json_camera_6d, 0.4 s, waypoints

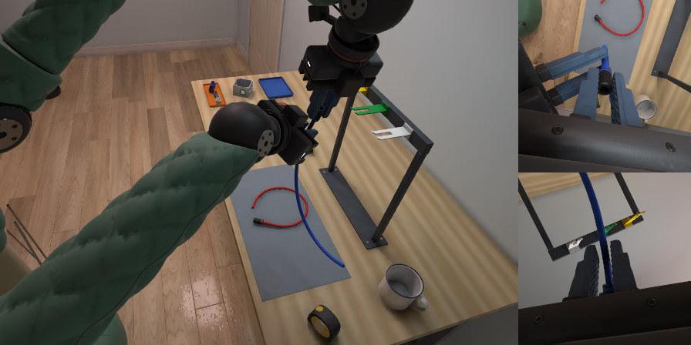R 90 -80 608, 55 -14 82, -64 -71 31, 15. L 106 -110 568, -18 52 84, 95 -13 28, 15. Camera 790, 5 -71 -70
{"right": {"position": [0.090, -0.080, 0.608], "rotation": [-0.541, 0.694, 0.476, -0.637, -0.707, 0.306], "gripper": 0.015}, "left": {"position": [0.106, -0.110, 0.568], "rotation": [-0.253, -0.847, 0.467, 0.951, -0.130, 0.280], "gripper": 0.015}}

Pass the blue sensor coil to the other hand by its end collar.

{"right": {"position": [0.089, -0.080, 0.608], "rotation": [-0.539, 0.694, 0.477, -0.638, -0.706, 0.307], "gripper": 0.045}, "left": {"position": [0.106, -0.110, 0.568], "rotation": [-0.254, -0.847, 0.468, 0.951, -0.130, 0.280], "gripper": 0.000}}
